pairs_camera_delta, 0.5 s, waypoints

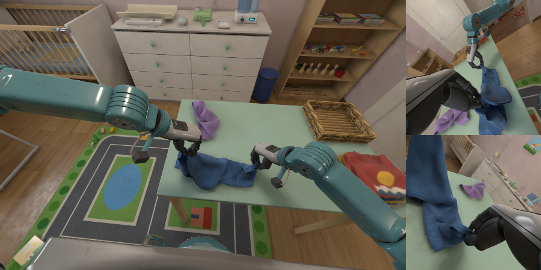R 202 109 570, 0 62 79, -40 -72 57, 2, tips 17 40 123, 21 58 125, 4 56 124. L -41 52 468, 0 61 79, -94 27 -20, 0, tips 15 -39 125, 22 -53 126, 5 -50 125. Base. Camera 1375, 0 -61 -79

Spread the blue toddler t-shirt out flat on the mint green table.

R: position x=+5 y=+6 z=+13 rotation rx=+0.1 ry=+0.0 rz=+0.0 grip=-2 thumb thumb_x=+0 thumb_y=+13 thumb_z=-5 index index_x=-1 index_y=-11 index_z=-4 middle middle_x=+0 middle_y=-4 middle_z=-2 | L: position x=+0 y=+0 z=+0 thumb thumb_x=+2 thumb_y=-21 thumb_z=-8 index index_x=-2 index_y=+14 index_z=-6 middle middle_x=+0 middle_y=+7 middle_z=-4 | base forward=+0 left=+0 turn_left=+0.0
